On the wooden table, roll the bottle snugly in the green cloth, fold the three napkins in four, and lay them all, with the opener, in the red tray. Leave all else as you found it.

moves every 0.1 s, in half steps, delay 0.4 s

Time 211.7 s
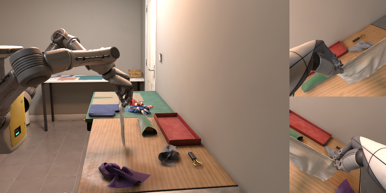C512 R474571552497599517598500519000t519552633i527559637m505547633r489551631e408521462 L468571606500598482400499495000t517456635i525447635m509447636r489448632e371499665

Rt503525487 Lt504465483
Rt503525487 Lt504465483
Rt503525487 Lt504465483
Rt503525487 Lt504465483
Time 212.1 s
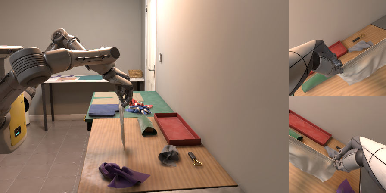C512 R474571552497599517598500519000t519552633i527559637m505547633r489551631e408521462 L468571606500598482400499495000t517456635i525447635m509447636r489448632e371499665

Rt503525487 Lt504465483
Rt503525487 Lt504465483
R494500500t503525487 L494498500t504465483
R487500503t503525487 L489500501t504465483e502508507
R481498503498500500500t503525487 L483500504502500500500t504465483e500512515
R478498505t503525487 L479500503t504465483e500512516
R476500504498500500500t503525487e495490503 L476502504502500499500t504465483e498508516
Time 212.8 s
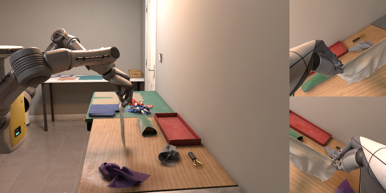C512 R474571552497599517598500519000t519552633i527559637m505547633r489551631e408521462 L467571606500598482400499495000t517456635i525447635m509447636r489448632e371499665

R476502504t503525487e493490502 L476504504t504465483
R474504504498500500500t503525487 L475506502502500500500t504465483
R474506504t503525487 L474508504504500501500t504465483
R474508504t503525487 L476510504t504465483
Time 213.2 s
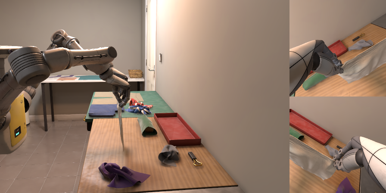C512 R471571553497599516598500519000t519552633i527559637m505547633r489551631e407520462 L464571606500599483400499495000t517456635i525447635m509447636r489448632e370501668

R479510503498500500500t503525487 L479512503t504465483
R481514501t503525487 L481516501502500500500t504465483e507514514
R485518500t503525487 L485518500t504465483e512520517
R490522500t503525487 L490524500t504465483e513518514
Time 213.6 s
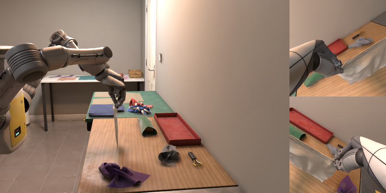C512 R466573554497599514598500519000t519552633i527559637m505547633r489551631e405518462 L459573607501599485400500494000t517456635i525447635m509447636r489448632e367501671

R494526499t503525487 L492528498t504465483
R496526499t503525487 L494528499t504465483
R502522500t503525487 L500524500t504465483
R508518502t503525487 L508520502t504465483
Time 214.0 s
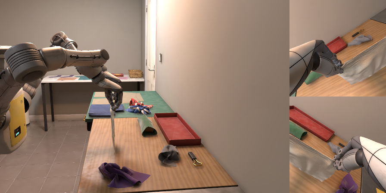C512 R462577554498599513598500519000t519552633i527559637m505547633r489551631e405517462 L456577608501599486400500494000t517456635i525447635m509447635r489448632e367504674

R518516502t503525487 L517516504t504465483
R526516502t503525487 L526514504t504465483
R530514503t503525487 L530514503t504465483
R528514505t503525487 L528514503t504465483
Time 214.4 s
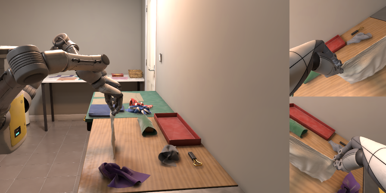C512 R463582554498599514598500519000t519552633i527559637m505547633r489551631e406519462 L456583607501599486400500494000t517456635i525447635m509447635r489448632e369506675

R522516503t503525487 L524516504t504465483
R520516503t503525487 L519516505t504465483
R518518502t503525487e514508512 L517518504t504465483e523508491
R518520502t503525487 L518520502t504465483
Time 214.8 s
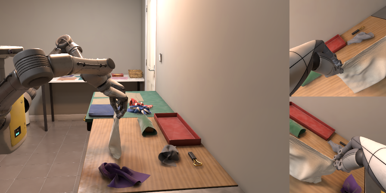C512 R469586555497599513598500519000t519552633i527559637m505547633r489551631e409522464 L462587608500599486400499494000t517456635i525447635m509447635r489448632e374508674

R518518502t503525487 L518520502t504465483
R518520502t503525487 L518520502t504465483
R518522502t503525487 L518520502t504465483
R518520502t503525487 L517520504t504465483
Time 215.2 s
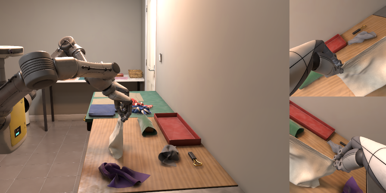C512 R474590555497599513598500519000t519552633i527559637m505547633r489551631e412524466 L467591609500599486400499495000t517456635i525447635m509447635r489448632e378510673

R518520502t503525487 L517520504t504465483
R516520502t503525487 L518520502t504465483
R516520502t503525487 L518522502t504465483
R518520502t503525487 L518520502t504465483
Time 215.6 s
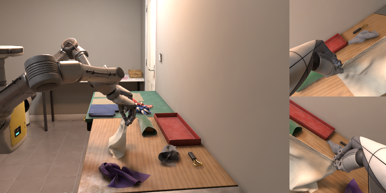C512 R478595556497599513598500519000t519552633i527559637m505547633r489551631e415526468 L472596610500599486400499494000t517456635i525447635m509447635r489448632e382513672

R520520503t503525487 L518520502t504465483
R518520502t503525487 L518520502t504465483e521514489
R518520502t503525487 L518520502t504465483e521514489
R518520500t503525487 L517518504t504465483e521516491
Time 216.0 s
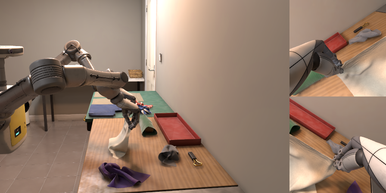C512 R482600557497599513598500519000t519552633i527559637m505547633r489551631e418529470 L476601610500599486400499495000t517456635i525447635m509447635r489448632e387517671

R518518502t503525487 L518518502t504465483
R516516502t503525487 L518518502t504465483
R516516502t503525487 L516516504t504465483
R514514501t503525487 L514514503t504465483
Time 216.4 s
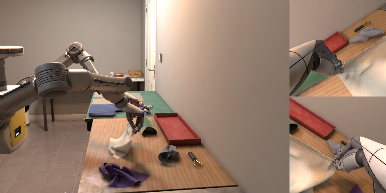C512 R487605557497599513598500519000t519552633i527559637m505547633r489551631e421533472 L481606611500599486400500495000t517456635i525447635m509447635r489448632e390519670

R512514503t503525487 L512514501t504465483
R512512501t503525487 L512512501t504465483
R510510500t503525487 L512512503t504465483
R508510502t503525487 L508510502t504465483
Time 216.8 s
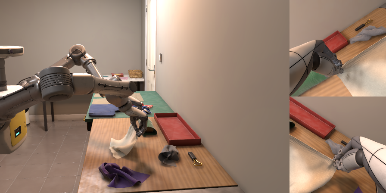C512 R491609558497599513598500519000t519552633i527559637m505547633r489551631e423536474 L485610611500599486400500494000t517456635i525447635m509447635r489448632e394523668

R508508502t503525487 L508508502t504465483
R508506500t503525487 L508506502t504465483
R506506501t503525487 L506506501t504465483
R502504500t503525487 L502504500t504465483
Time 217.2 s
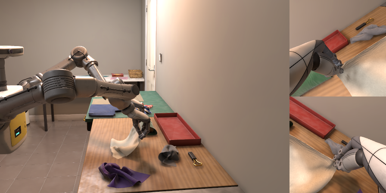C512 R494612558497599513598500519000t519552633i527559637m505547633r489551631e425538475 L488613612500599486400499495000t517456635i525447635m509447635r489448632e397525668

R500500500t503525487 Lt504465483
Rt503525487 Lt504465483
Rt503525487 Lt504465483
Rt503525487 Lt504465483
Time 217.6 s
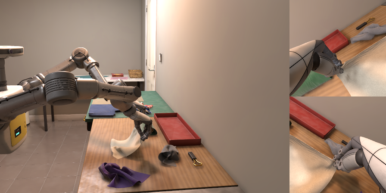C512 R496614558497599514598500519000t519552633i527559637m505547633r489551631e426540476 L490615612500599486400500495000t517456635i525447635m509447635r489448632e398527667

R498496500t503525487 L498496500t504465483
R498490500t503525487e500496506 L500492500t504465483
R500484500t503525487 L500486500t504465483
R502480500t503525487 L500480500t504465483
R502476500500498500500t503525487 L502476500t504465483e500486485
R504474501t503525487 L504474499t504465483
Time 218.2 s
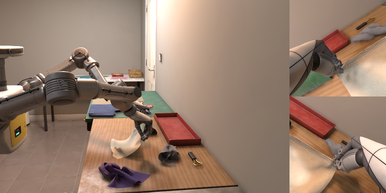C512 R497614558497599514598500519000t519552633i527559637m505547633r489551631e426540476 L490615612500599486400500494000t517456635i525447635m509447635r489448632e398527667

R506472500t503525487 L506474500t504465483
R506474500t503525487 L506474501t504465483
R506474501t503525487 L506474501500500498500t504465483
R506474501t503525487 L508474502t504465483
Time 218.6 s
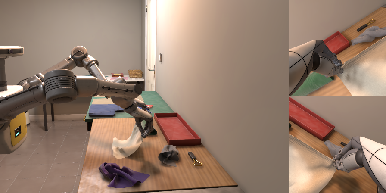C512 R497610558497599513598500520000t519552633i527559637m505547633r489551631e425538477 L491611612501599486400500494000t517456635i525447635m509447635r489448632e397525666

R508472502t503525487 L508474502t504465483
R510472502t503525487 L508472500t504465483
R510472500t503525487 L510470500t504465483
R510474500t503525487 L510474500t504465483e506494485
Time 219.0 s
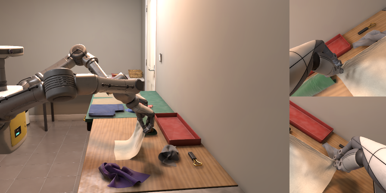C512 R499604559497599513598500520000t519552633i527559637m505547633r489551631e425538477 L493605612501599486400500495000t517456635i525447635m509447635r489448632e396522664

R512480501t503525487 L512480503t504465483
R514488501t503525487 L514488501t504465483
R518496502t503525487 L516498502t504465483
R517502504t503525487 L516504504t504465483
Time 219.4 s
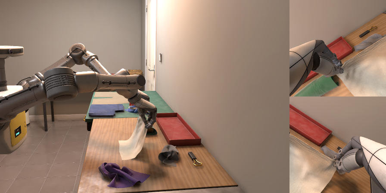C512 R502599559497599513598500520000t519552633i527559637m505547633r489551631e425537478 L495600612501599486400500495000t517456635i525447635m509447635r489448632e396521663

R514504503t503525487 L516504504t504465483
R510504500t503525487 L512504503t504465483
R506502500t503525487 L506502501t504465483
R502500500t503525487 Lt504465483
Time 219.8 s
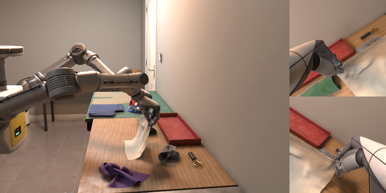C512 R506597559497599513598500520000t519552633i527559637m505547633r489551631e426537480 L499598613501599486400500495000t517456635i525447635m509447635r489448632e397521661

Rt503525487 L498498500t504465483
Rt503525487 Lt504465483
Rt503525487 Lt504465483
Rt503525487 Lt504465483
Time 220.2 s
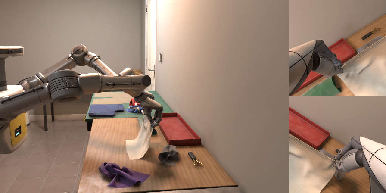C512 R509598560497599513598500520000t519552633i527559637m505547633r489551631e428539482 L502599613501599486400500495000t517456635i525447635m509447635r489448632e399523660

R498502500t503525487 L498502500t504465483
R502508500t503525487 L502508500t504465483
R504516501t503525487 L504516501t504465483
R506522501t503525487 L506522501t504465483
R506526501t503525487 L506526501t504465483
R504528501502500500500t503525487 L506528501t504465483e517518488
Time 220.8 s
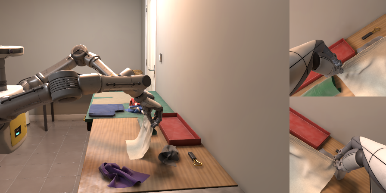C512 R509599560497599513598500520000t519552633i527559637m505547633r489551631e428540482 L502600613501599486400500495000t517456635i525447635m509447635r489448632e400523660

R502528499t503525487 L504528501500500500500t504465483
R502530499t503525487 L500528500t504465483
R500528500500500498500t503525487 L500528502t504465483
R498526501t503525487 L498526501t504465483
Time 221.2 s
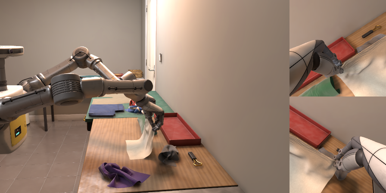C512 R510604560497599513598500520000t519552633i527559637m505547633r489551631e429542483 L504605613501599486400500495000t517456635i525447635m509447635r489448632e402526660

R494522500501500496500t503525487 L494522500501500496500t504465483
R488520497502500492500t503525487e499498498 L488520499502500492500t504465483
R484516498503502488500t503525487e495490495 L482520500501500488500t504465483
R480514497504502484500t503525487e494488492 L478518499500500485500t504465483e496536542
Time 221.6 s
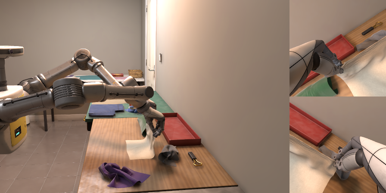C512 R511611560497599514598500520000t519552633i527559637m505547633r489551631e430546483 L505612614501599486400500495000t517456635i525447635m509447635r489448632e404529659

R476514496502500484500t503525487 L476516498500502484500t504465483
R476514498502498484500t503525487 L476516498500502484500t504465483
R476514498503500486500t503525487 L476516496501500486500t504465483
R474514496503500488500t503525487 L476516496501500488500t504465483
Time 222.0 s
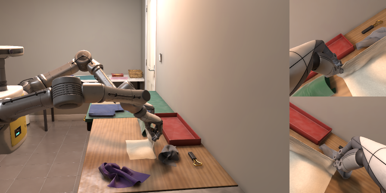C512 R509616560504599516598493519000t519552633i527559637m505547633r489551631e430545482 L503616613507599487400507495000t517456635i525447635m509447635r489448632e404531662

R473514493503500488500t503525487 L474514496499500487500t504465483
R472514495503500488500t503525487e499496498 L474514498499500487500t504465483
R472514497503500488500t503525487 L474514498501500488500t504465483
R472514497501500488500t503525487 L472512497501500488500t504465483e495530521
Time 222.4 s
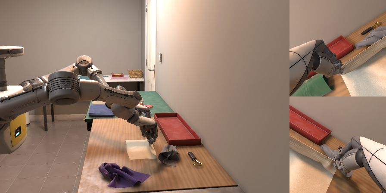C512 R505619560515597518596481519000t519552633i527559637m505547633r489551631e427541480 L498620613519597488402518495000t517457635i525447635m509447635r489448632e402539672

R472514495501500488500t503525487 L470514495501502488500t504465483e496530517
R472514495503500488500t503525487 L472516495501502486500t504465483e498534516
R472516495503500488500t503525487 L474516496501500486500t505465483e498534518
R474516496503500488500t503525487 L476516496501500488500t505465483e498534516
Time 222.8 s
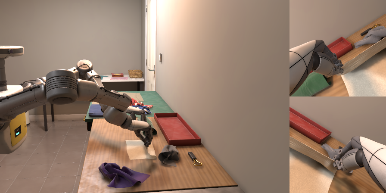C512 R500622559524595520594472519000t519552633i527559637m505547633r489551631e426539477 L493623612528595488404528495000t517457635i525447635m509447635r489448632e400547679

R476516496503500488500t503526487 L476516496500500490500t505465483e499530512
R478516497503500488500t503526486 L478516499500500492500t505465483e500528508
R480512497502500490500t503526486 L480514497500500492500t505465483e500526508
R482510498502500492500t503526486 L482512498500500492500t505465483e500524506
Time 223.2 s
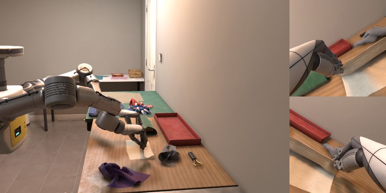C512 R494626558533592521591463518000t519552633i527559637m505547633r489551631e426543473 L488626612538592489407537495000t517457635i525448635m509447635r489448632e399553683

R484510498501500494500t503526486 L486508499500500492500t505465483
R486508499501500494500t503526486 L488506499t505465483
R492504498t503526486 L490504498501502496500t505465483
Rt503526486 Lt505465483
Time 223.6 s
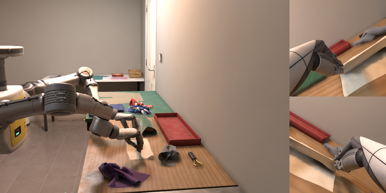C512 R491629558540589523588456517000t519552633i527559637m505547633r489551631e427549470 L484630611544589489410544495000t517457635i525448635m509447635r489448632e398559686

R498498500t503526486 L498500500500500500500t505465483
Rt503526486 L500498500t505465483
Rt503526486 Lt505465483
Rt503526486 Lt505465483
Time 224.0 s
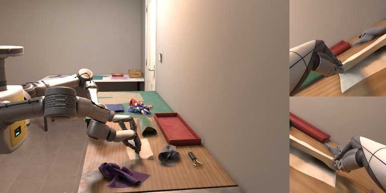C512 R489631557543587523587453517000t519552633i527559637m505547633r489551631e427552469 L482631611547587489412547496000t517457635i525448635m509447635r489448632e398562687

Rt503526486 Lt505465483
R496500499t503526486 L496500499t505465483
R494506499t503526486 L494504499t505465483
R492510498t503526486 L492508498t505465483
R490512498t503526486 L490510498t505465483
R488512499t503526486 L490510500t505465483
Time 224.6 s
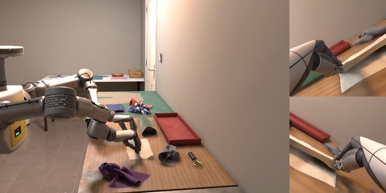C512 R489630557543587523587453517000t519552633i527559637m505547633r489551631e427552469 L482631611547588489412547496000t517457635i525448635m509447635r489448632e398562687

R488512499t503526486 L490510500t505465483
R490512498499500498500t503526486 L490510498t505465483
R490512498t503526486 L490508498t505465483
R492508498t503526486 L492504498t505465483
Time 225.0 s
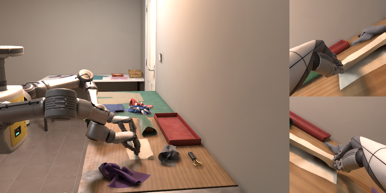C512 R487633557543587523587453517000t519552633i527559637m505547633r489551631e428553469 L481633611547588489412547496000t517457635i525448635m509447635r489448632e398564687

Rt503526486 Lt505465483
R498498500t503526486 Lt505465483
Rt503526486 Lt505465483
Rt503526486 Lt505465483
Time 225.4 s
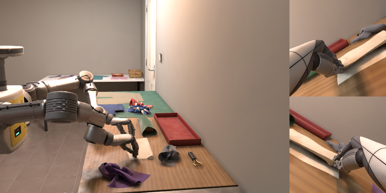C512 R485636557543587523586453517000t519552633i527559637m505547633r489551631e428556469 L479636611547588489412547496000t517457635i525448635m509447635r489448632e398566687

Rt503526486 Lt505465483
R498498500500502500500t502523488i494478491m500496498r500501500 L498498500500498500500t504468485i496516493m497509496r500499500
R498496500498502501500t500508495i496490496m501506501r500508500 L498496500504496501500t502483492i498504498m498500498r500493500e509492490
R496494501494502500500t497488500i500504498m501518503r500512500 L497496497506496501500t499503498i501490500m499489500r500483502e512486486
R494494500493504502500t497480501i500509498m500523504r500515500 L495496497506498501500t498511499i502484500m500483501r500488500
R494494499495502505500t496479502i499511498m501519502r500511500 L494496499505498505500t498512500i501484499m500485501r500492499
R494494499495502505500t498488501i499508499m501507499r500507500 L494496499505498505500r500495499
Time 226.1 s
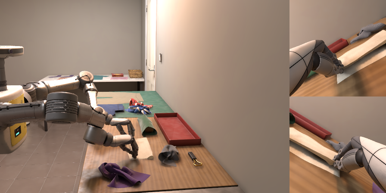C512 R485636557543587522587453517000t519552633i526559637m505547633r489551631e428556469 L479636610547588489412547495000t517457635i524447635m508448635r489448632e398566687

R494494499495502505500t499497501i500502500m501501499e500484515 L492496498503498505500t500503500i500497500m500498500
R492496500496502507500 L492496498500498506500
R490498500498500510500 L490496498500498508500
R488498499497500512500t500501500 L488496497501500511500
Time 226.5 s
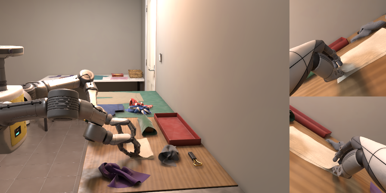C512 R484636557542589518588456517018t516534634i525568635m506568636r489567631e429553471 L478636610545589493411545495017t516466634i525433635m507432635r489434632e400563685

R484500496497500514500 L484498498500500515500
R482500498497500514500 L482500498498500516500
R482498498496500516500 L483498496498500516500
R480498497498500516500 L480498497500500516500e500474492
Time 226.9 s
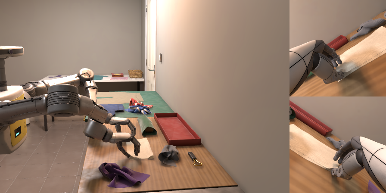C512 R483635557537592515590461517023t515531635i525570635m507570635r489570631e428550473 L476635610541591495409540494022t515469634i525430635m507430635r489430632e400561684

R478498497499500514500 L478498497500500515500e500474492
R478498497497500514500 L476498496499500512500e500480494
R478498497497500512500 L476498496499500512500
R476498498497500512500 L478498497499500512500
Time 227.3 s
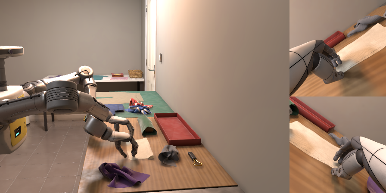C512 R479636556527596512594471518022t515531635i525570635m507570635r489570631e427547473 L473636610530595494405530494022t515469634i525430635m507430635r489430632e399556684

R478498497498500510500 L478498497500500510500
R482494498498500508500 L480494497500500508500
R482488498498500508500 L484488498500500506500
R484478498499498506500 L486478497500500506500
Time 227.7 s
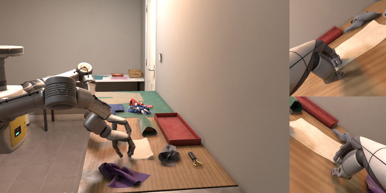C512 R474636556517598511596481518022t515531635i525570635m507570635r489570631e426544473 L468636609520598494402520494022t515469634i525430635m507430635r489430632e398551683

R486468499500498506500 L486466497499500506500
R488458497e484472496 L488458497499500504500
R490456498499500504500 L490456498501500502500
R494462500 L492462500501500502500e489466493
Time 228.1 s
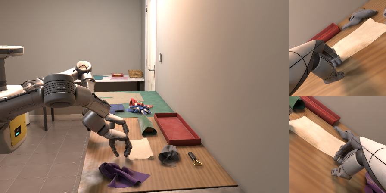C512 R470635555511599509598488518022t515531635i525570635m507570635r489570631e425541473 L464635608514599494401513494022t515469634i525430635m507430635r489430632e397548683

R496474499 L496474501
R498488500 L498486500
R498496500
hold
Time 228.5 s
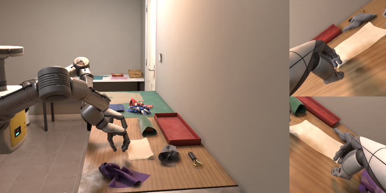C512 R468627555507599509598491519022t515531635i525570635m507570635r489570631e422535471 L461627608510599493401510494022t515469634i525430635m507430635r489430632e394542683

hold
B502501497
B507505486
B514511471
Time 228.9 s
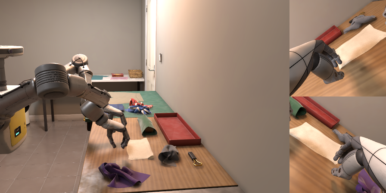C512 R467624555507599509598492519022t515531635i525570635m507570635r489570631e421533471 L461624608510599494401509494022t515469634i525430635m507430635r489430632e393538682

B522516456
B529520445
B533523437
B535524432
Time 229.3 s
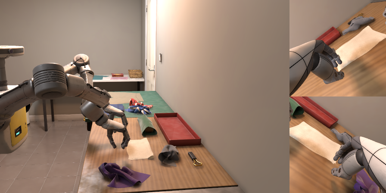C512 R468623552507599509598491516022t515531635i525570635m507570635r489570631e420533470 L463623605510599493401510497022t515469634i525430635m507430635r489430632e396538682

B535524432
B532522437
B528519445
B522515457
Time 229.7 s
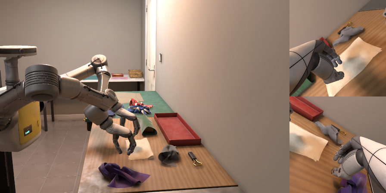C512 R477624535508599507600492499022t515531635i525570635m507570635r489570631e415533463 L482624589508599492401509515022t515469634i525430635m507430635r489430632e425538676

R496496499 B514510472
B506504488
hold
hold
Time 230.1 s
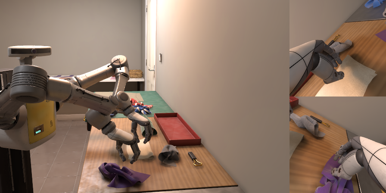C512 R482624516509599506598492481022t515531635i525570635m507570635r489570631e408533456 L496624568506599491406509532022t515469634i525430635m507430635r489430632e459538663

hold
L502502499
hold
hold
